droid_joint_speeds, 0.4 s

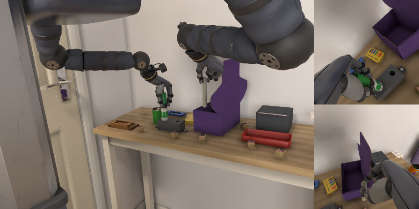R joints 38 17 -72 101 -3 -76 116, 529 40 233, 28 49 -83, 87 -49 0, 3, tips 15 34 124, 16 60 125, 7 45 63, -10 43 56, -22 42 51. L joints 15 36 -37 94 15 -54 40, 526 248 115, -1 0 -100, -100 0 1, 18, tips 16 -28 124, 24 -58 125, 6 -64 125, -10 -42 56, -22 -42 51. Torso joints 895. Base. Camera -193 -458 389, 66 70 -26, 71 -70 -7

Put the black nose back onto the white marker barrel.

[0.00, 0.00, 0.00, 0.00, 0.00, 0.00, 0.00, 1.00, 0.000, 0.000, 0.000, 0.000, 0.000, 0.000, 0.000, 0.000, 0.000, 0.000, 0.000, 0.000, 0.000, 0.000, 0.000, 0.59, 0.41, -0.73, -0.39, 1.96, 0.67, -2.27, 0.97, 0.000, 0.000, 0.000, 0.000, 0.000, 0.000, 0.000, 0.000, 0.000, 0.000, 0.000, 0.000, 0.000, 0.000, 0.000, 0.001, 0.000, 0.000, 0.000]
